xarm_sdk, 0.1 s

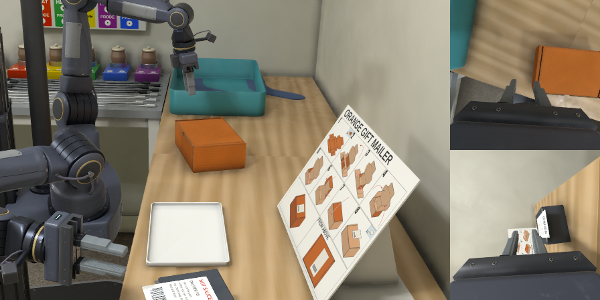R 126 -757 138, 90 -43 -8, -8 3 -100, 28. L 405 142 163, 14 1 -99, 7 -100 0, 36. Base. Camera 83 -1623 677, 22 90 -37, 97 -23 3
right.set_servo_cartesian([126.0, -757.2, 138.4, -94.8, -0.2, -115.2])
right.set_gripper_position(216)
left.set_servo_cartesian([404.6, 142.0, 162.6, -179.8, -8.2, 3.8])
left.set_gripper_position(278)
base.move(0.0, 0.0, 0.0)

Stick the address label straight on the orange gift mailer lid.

right.set_servo_cartesian([136.0, -761.7, 98.6, -94.8, -0.1, -115.3])
left.set_servo_cartesian([404.0, 141.8, 162.6, -179.8, -8.2, 3.8])
base.move(0.1, 0.0, 0.0)
